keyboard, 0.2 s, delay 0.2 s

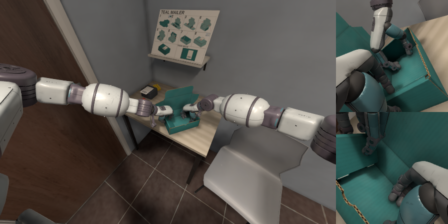R 147 623 578, -1 100 1, -67 -1 74, 41, tips 20 29 152, 29 91 154, 6 89 154. L -8 585 540, 5 96 27, -84 19 -51, 15, tips 21 -33 153, 23 -81 154, 9 -54 88. Base. Head 18 44. Camera 1426, 0 69 72, 100 0 0

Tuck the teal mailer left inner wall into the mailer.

R> z5 L> f5 w1 k4 q1 j6 x15 thumb 0 -2 0 index 1 1 0
